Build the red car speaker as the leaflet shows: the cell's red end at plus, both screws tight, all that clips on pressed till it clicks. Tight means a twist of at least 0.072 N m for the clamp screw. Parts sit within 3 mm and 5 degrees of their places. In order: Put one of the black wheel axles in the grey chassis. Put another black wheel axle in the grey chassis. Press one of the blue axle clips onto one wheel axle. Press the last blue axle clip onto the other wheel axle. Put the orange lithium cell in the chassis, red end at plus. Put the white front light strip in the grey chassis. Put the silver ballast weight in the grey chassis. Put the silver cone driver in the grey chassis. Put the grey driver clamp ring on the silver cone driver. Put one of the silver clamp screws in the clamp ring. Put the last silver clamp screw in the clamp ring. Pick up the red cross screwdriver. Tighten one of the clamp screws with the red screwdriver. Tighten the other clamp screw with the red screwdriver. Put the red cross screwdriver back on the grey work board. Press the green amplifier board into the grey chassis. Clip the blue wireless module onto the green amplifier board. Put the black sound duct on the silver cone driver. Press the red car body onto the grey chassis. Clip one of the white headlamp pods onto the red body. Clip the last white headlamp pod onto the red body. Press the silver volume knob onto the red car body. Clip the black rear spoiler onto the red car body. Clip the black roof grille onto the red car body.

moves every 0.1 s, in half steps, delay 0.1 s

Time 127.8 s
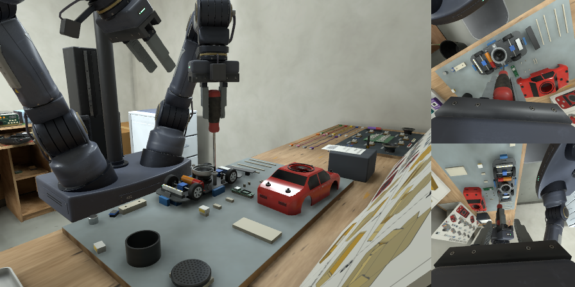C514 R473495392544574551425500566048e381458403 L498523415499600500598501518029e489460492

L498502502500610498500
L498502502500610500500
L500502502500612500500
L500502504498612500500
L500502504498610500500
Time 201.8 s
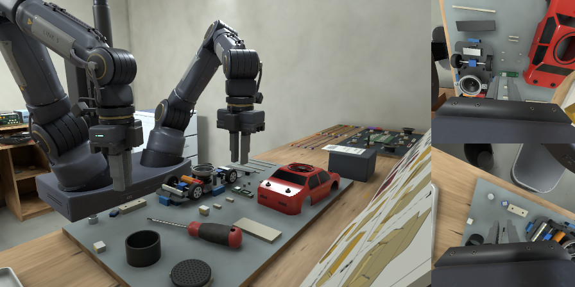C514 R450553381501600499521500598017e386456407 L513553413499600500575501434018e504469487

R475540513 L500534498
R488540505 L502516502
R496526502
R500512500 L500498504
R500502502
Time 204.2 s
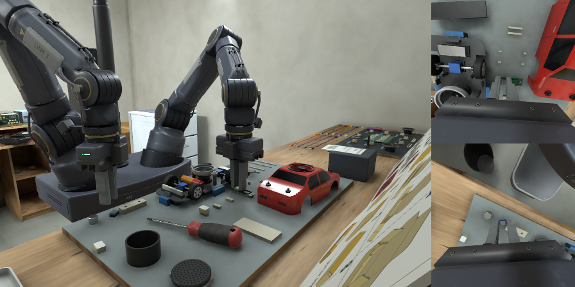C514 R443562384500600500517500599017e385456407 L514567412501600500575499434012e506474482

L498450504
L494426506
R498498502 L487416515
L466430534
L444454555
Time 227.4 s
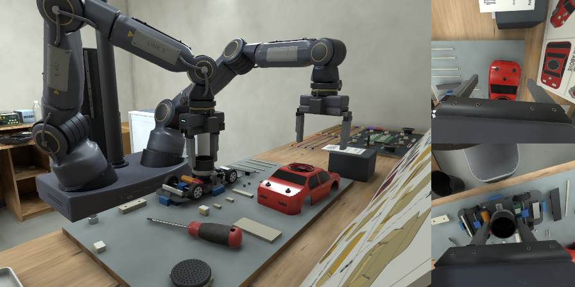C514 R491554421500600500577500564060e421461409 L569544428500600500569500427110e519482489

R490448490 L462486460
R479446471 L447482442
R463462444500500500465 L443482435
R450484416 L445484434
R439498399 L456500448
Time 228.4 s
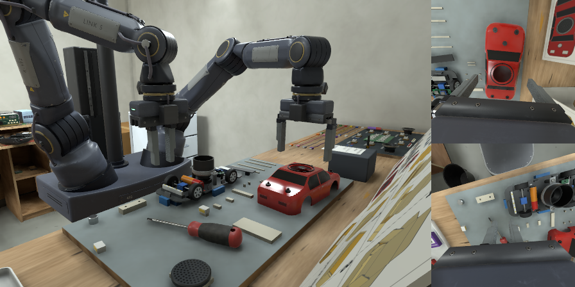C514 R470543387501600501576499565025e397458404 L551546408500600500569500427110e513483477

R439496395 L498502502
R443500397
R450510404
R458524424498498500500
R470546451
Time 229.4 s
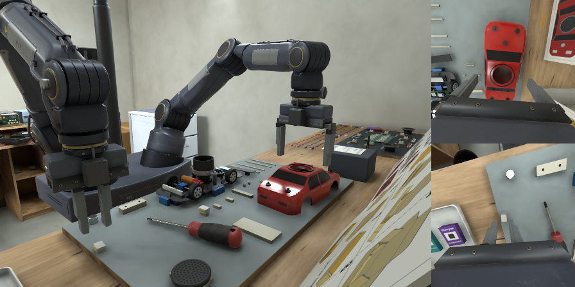C514 R450561352500600500576500565025e396462394 L551548408500600500569500427110e513483477

hold
R500498502
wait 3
R502498502
hold
R500498502
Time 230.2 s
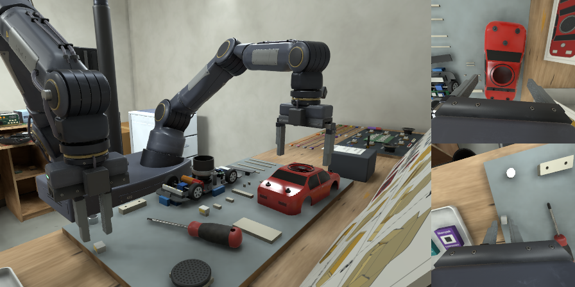C514 R450563352500600500576500565025e397463394 L551548408500600500569500427110e513483477

hold
hold
L498516502
L498536504
L500546504
L500546504
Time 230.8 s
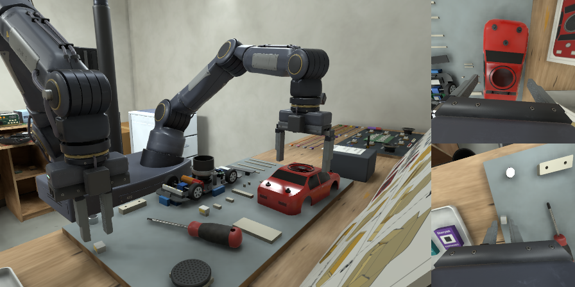C514 R450563352500600500576500565025e397463394 L551553408500600500569500427110e514484477

L498546504
L498542504
L500532502
L500522502
L500510502
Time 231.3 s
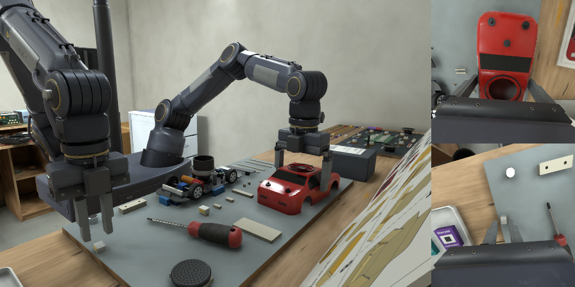C514 R450563352500600500576500565025e397463394 L551564408500600500569500427110e516487477

hold
hold
L498498502500500500460
L498498502500500500460
L498498502500500500460
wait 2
L500500502500500500490
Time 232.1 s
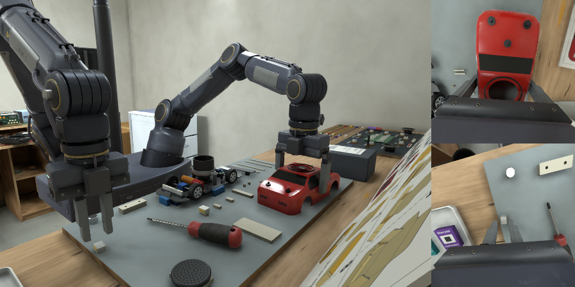C514 R450563352500600500576500565025e397463394 L551565409500600500569500427105e516487477

L500500502500500500490
L500500502500500500490
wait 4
L500476502
L500450502
L498416500
L494398502
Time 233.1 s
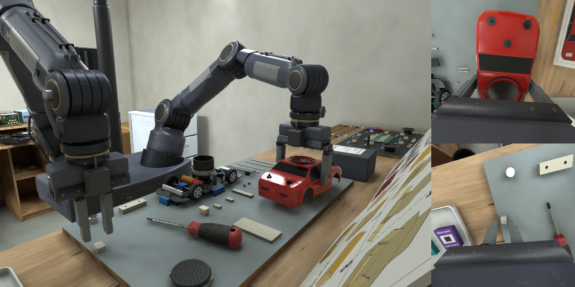C514 R450563352500600500576500565025e397463393 L551558409500600500569500427105e516486477

L482400503
L470424507500494500500
L468452507500466500500
L470480507500434500500
L462494506500418500500
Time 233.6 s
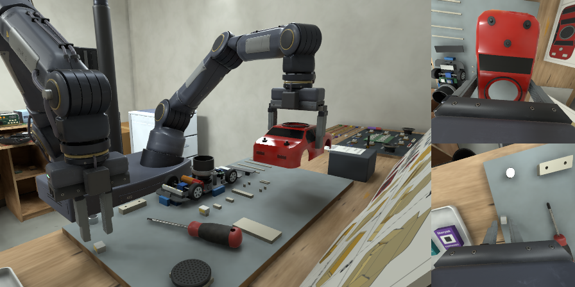C514 R450563352500600500576500565025e397463394 L546538410500600500581500441105e510478479

L454496508500412500500
L447496512498410500500
L443498515498412502500
L441498515500410502500
L443498515500410502500
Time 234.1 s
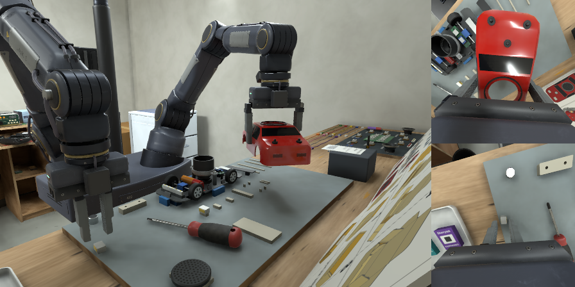C514 R450563352500600500576500565025e397463394 L532538412500600499598500520105e502470484

L443498513500410500500
L443496513500410500500
L441496513500408500500
L441498515500408502500
L441498515500410502500
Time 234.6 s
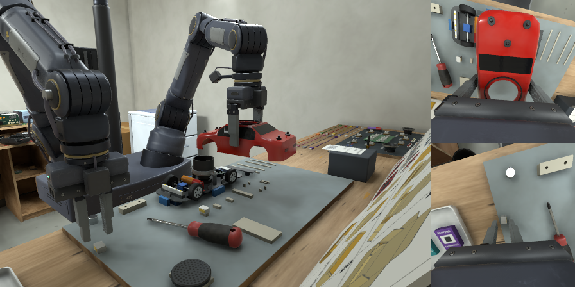C514 R450563352500600500576500565025e397463393 L517538416500600499550500587105e491462487

L441498513500410500500
L441498513500410500500
L443498513500408502500
L454500510500410502500
L464502510500414500500
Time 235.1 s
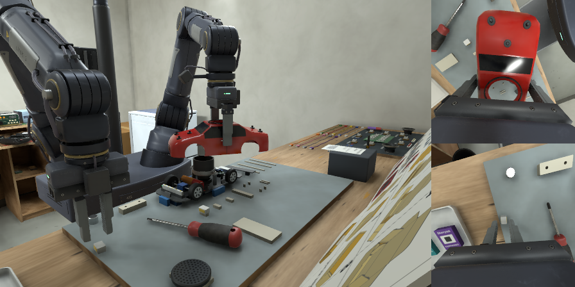C514 R450563352500600500576500565025e397463393 L501538419500600500468500595105e481457491

L466506510500426500500
L462514510500440500500
L466538510500468500500
L472558505e501504488
L484560503
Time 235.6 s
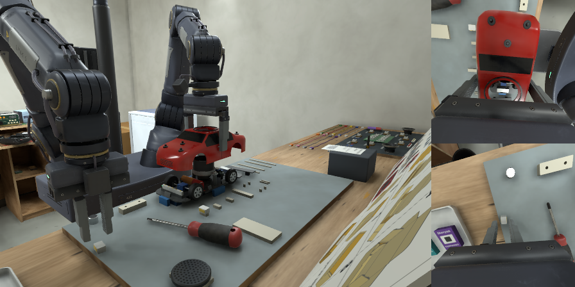C514 R450563352501600500576500565025e397463393 L492544421500600500425500566105e474455491

L494550502
L500526502
hold
hold
L500498502500498500500
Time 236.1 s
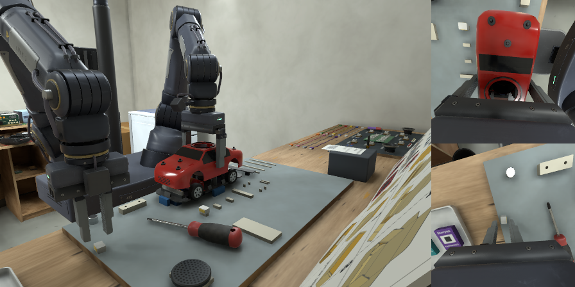C514 R450563352501600500576500565025e397463393 L491553421500600500425500566105e475456488

L500500502
hold
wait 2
L498500504
L498504504
L500510504
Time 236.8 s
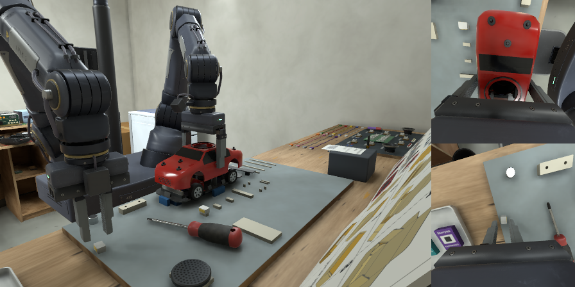C514 R450563352501600500576500565025e397463393 L491553421500600500425500566105e475457488

L500512502
L500512502
L498512502
L500512502
L500512502
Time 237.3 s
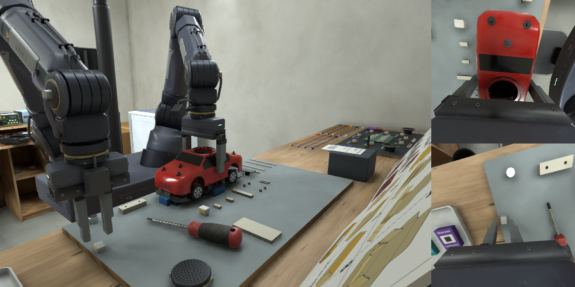C514 R450563352501600500576500565025e397463393 L491557421500600500425500566105e476457486

L500512502
L498512502
L498512502
L500512502
L500514502
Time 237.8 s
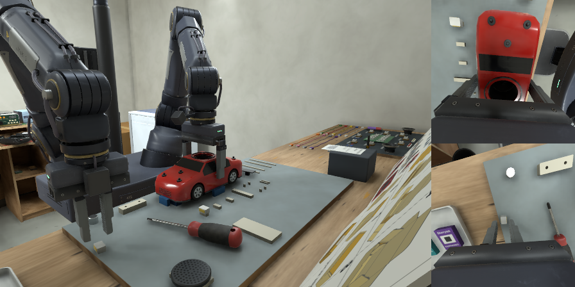C514 R450563352501600500576500565025e397463393 L491560421500600500425500566105e476458484

hold
hold
L498510502
hold
L498508502
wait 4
L498506502
L500504502500500500514
hold
hold
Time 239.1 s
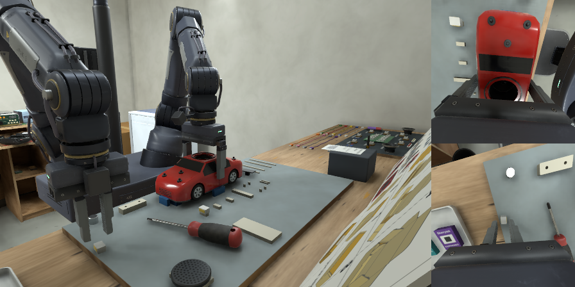C514 R450563352501600500576500565025e397463393 L491560421500600500425500566105e476458484

hold
hold
hold
R500500502 L498494504
R500514502 L500472504
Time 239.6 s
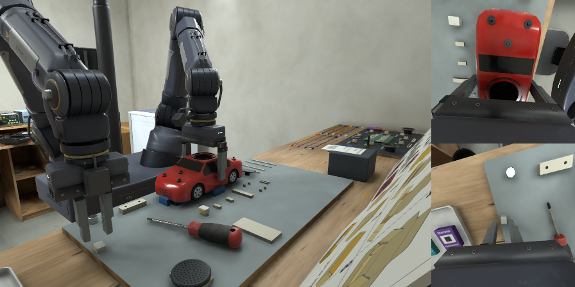C514 R450563352501600500576500565025e397463393 L491561421500600500425500566110e476458484

R500528502 L500446504
R500528502 L504424506
R500518502 L509416512500504500500
R500508502 L519434523500524500500
R500502502500500500475 L530462535500548500460
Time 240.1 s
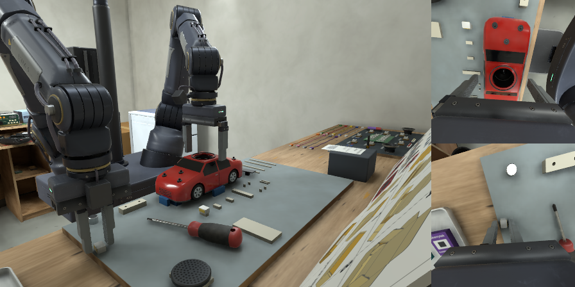C514 R450569352500600500576500565025e399464391 L492546422500600500425500566110e475455492

L540488544500570500460
L547498554500588500460
L551500562500594500500
L555498564500594498460
L553500560500596498460
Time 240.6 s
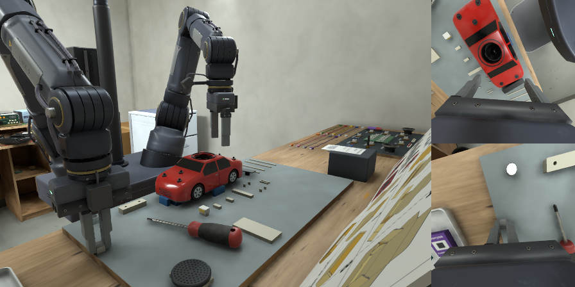C514 R450569352500600500576500565013e399465391 L503542434500600499482501598090e482454504

L547504554502592500460
L538514546502574500462
L532530539500554500500
L521560523500528500500
L513584511500510498500
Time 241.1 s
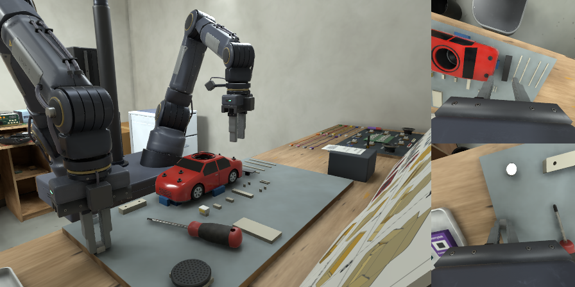C514 R450569352500600500576500565013e399465391 L516545447500600499553501585034e486455513

L504580506
L500556504
L500530502
hold
hold
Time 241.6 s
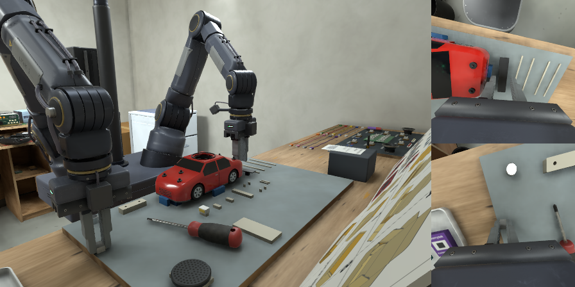C514 R450569352500600500576500565013e399465391 L518562448500600500557500582032e490457506

L498498502
R500494502
R498472502
R498444502
R498416504
R500400510
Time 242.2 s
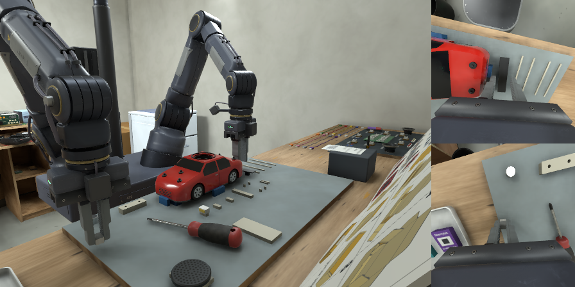C514 R450563352501600500576500565013e397463393 L518562448500600499557500582032e490457506

R508414538500498500500
R519442567500494502500
R533466599500492502500
R540482618500492500500
R540492624500492500500
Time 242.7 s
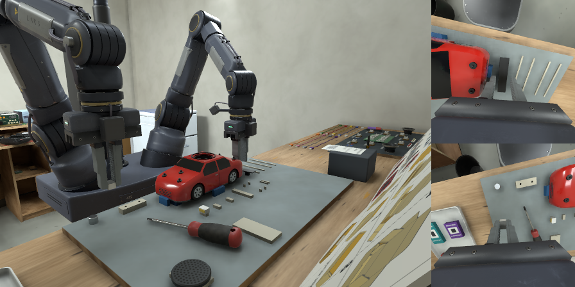C514 R454545366500600500573500568013e391458403 L518562448500600500557500582032e490457506

R540496626502490500500
R540496620502488500500
R539498610502488498500
R528514585
R517536559
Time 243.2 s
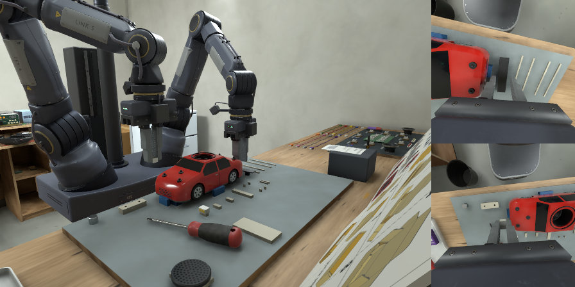C514 R466543397500600500566500575013e393456407 L518562449500600499557500582032e490457506

R505544532
R501536512500500500500
R498522504
hold
hold
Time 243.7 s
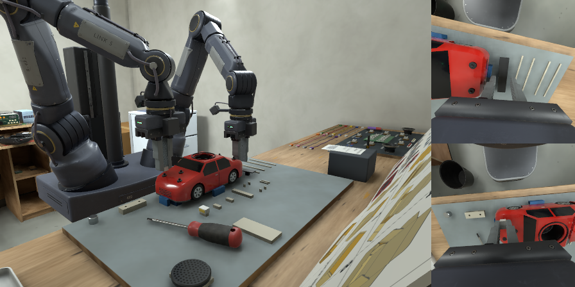C514 R468552406500600500566500575013e399457406 L518562448500600499557500582032e490457506

hold
R500498500
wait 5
R498500500
R496500500
hold
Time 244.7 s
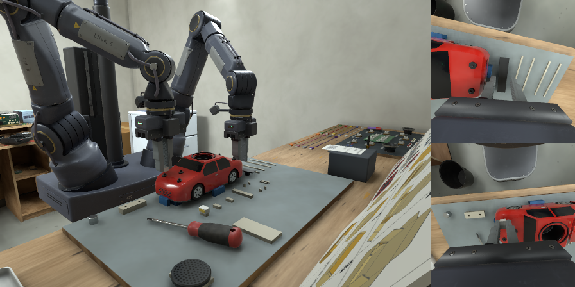C514 R468552406500600500566500575013e399457406 L518562449500600499557500582032e490457506

hold
hold
R500500500
R500502500
R500506500502500502500
R500508500
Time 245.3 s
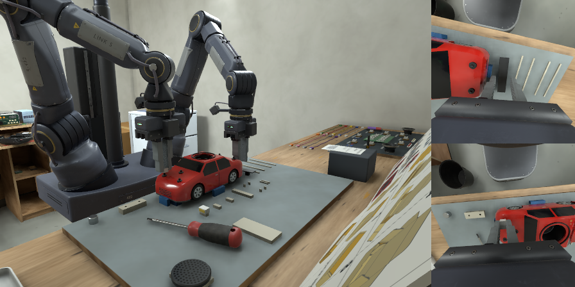C514 R468553405500600500566500575013e399457406 L518562449500600499557500582032e490457506

R500508500500500500500
R498506502
R498506502
R498506502
R498508502
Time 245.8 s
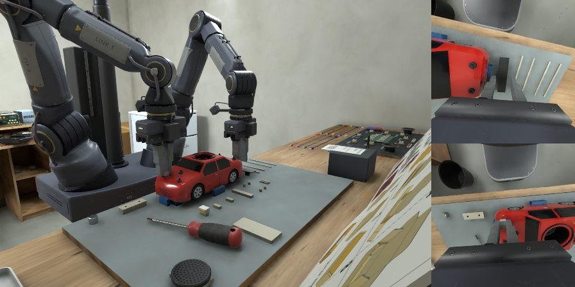C514 R469555405500600501566500575013e401457405 L518562449500600499557500582032e490457506

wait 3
R498502502
R496504502500500500514
R496504502500500500507
hold
hold
R498498502
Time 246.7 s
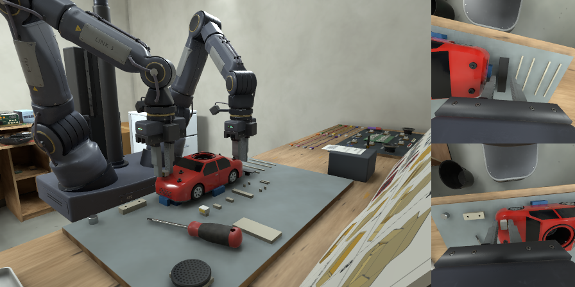C514 R468555405500600500566500575020e401457405 L518562449500600499557500582032e490457506

R500478500
R504458494
R521452481
R540462466500500500505
R564480447
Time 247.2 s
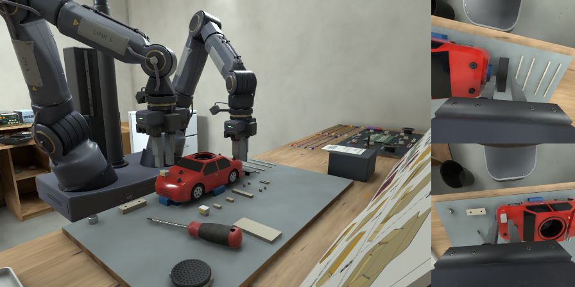C514 R471548403500600500566500575020e399457406 L518562449500600499557500582032e490457506

R579496432
R581510430
R571520437
R550540458498500498500
R527558477
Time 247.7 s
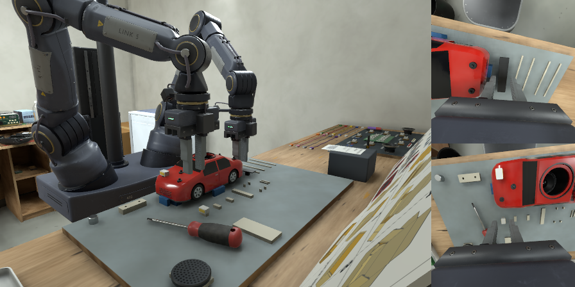C514 R490548387499600501566500575025e417464399 L518562448500600499557500582032e490457506

R510556492
R500548498
R498526500
R498508500
hold
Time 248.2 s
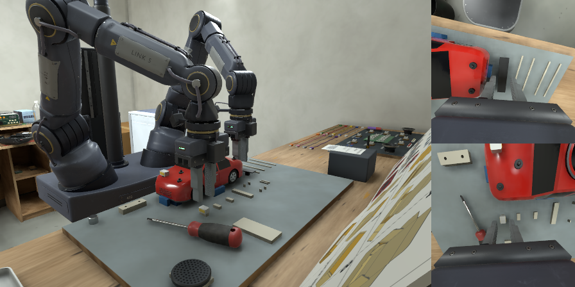C514 R493561383500600500566500575025e423468396 L518562449500600499557500582032e490457506

R498500502
R498500502
hold
hold
R498516500
R498530500
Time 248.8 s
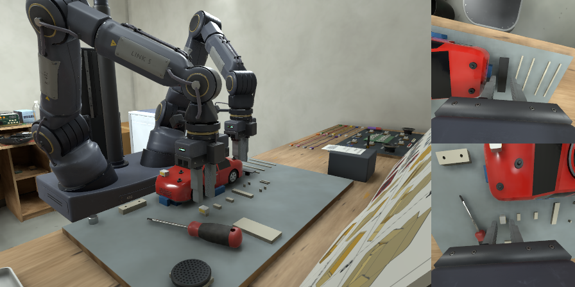C514 R493561383500600500566500575025e423468396 L518562449500600499557500582032e490457506

R498530500
R496518500
R496510500
hold
hold
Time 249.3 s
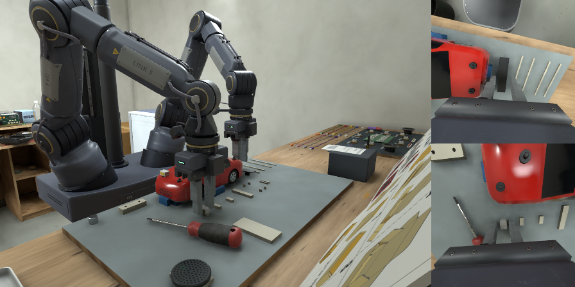C514 R493568383500600500566500575025e425470395 L518562449500600499557500582032e490457506

R500498500500500500475
hold
hold
hold
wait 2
R498476502
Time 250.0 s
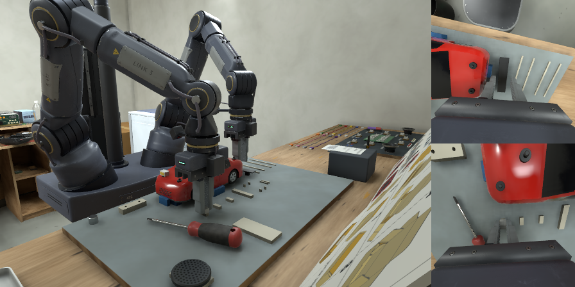C514 R493567383500600500566500575013e425470395 L518562449500600499557500582032e490457506

R498450504
R498424502
R494412502
R481420515
R465440532
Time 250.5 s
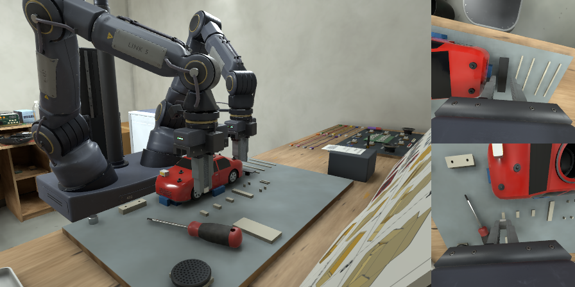C514 R493553383500600500566500575013e421466397 L518562449500600499557500582032e490457506

R450466546
R440486553
R448510546
R465530532
R485536515 L500500500
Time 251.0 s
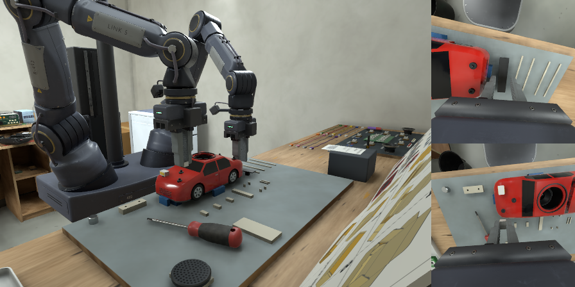C514 R481546394500600500566500575013e408459403 L518562449500600499557500582032e490457506

R494530504
R498518502
R498506502
hold
hold
